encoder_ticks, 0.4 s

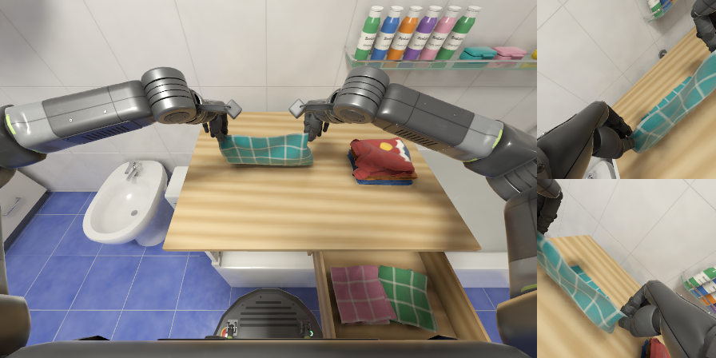R joints 84 42 -75 112 51 -78 58, 523 -115 1003, 10 2 -99, 97 20 10, 0, tips 14 40 125, 22 49 125, 4 47 125, -13 47 122, -28 49 109. L joints 94 44 -87 113 55 -71 63, 522 129 1001, 10 -1 -99, -98 18 -10, 0, tips 14 -39 125, 21 -51 126, 4 -47 126, -13 -47 122, -28 -49 110. Torso joints 284. Base. Head 0 50. Camera 93 0 1366, 61 0 -80, 0 -100 0
3002,2520,1200,3324,2628,1162,2712,0,14,40,125,22,49,125,4,47,125,-13,47,122,-28,49,109,3116,2554,1057,3331,2670,1237,2764,0,14,-39,125,21,-51,126,4,-47,126,-13,-47,122,-28,-49,110,284,0,0,2048,2047,2616

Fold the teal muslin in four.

2984,2544,1172,3391,2595,1161,2764,0,16,55,120,21,41,122,5,44,123,-13,47,122,-28,49,109,3089,2576,1047,3398,2627,1225,2812,0,16,-54,120,20,-41,122,4,-44,124,-13,-47,122,-28,-49,110,283,0,0,2048,2047,2616
